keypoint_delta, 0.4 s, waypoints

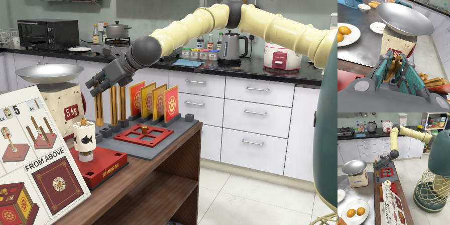R -234 273 1082, -74 56 36, 44 0 90, 17. Base. Camera 468, 0 31 95, 100 -1 0

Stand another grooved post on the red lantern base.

R474504413506499516491499486 B500500500
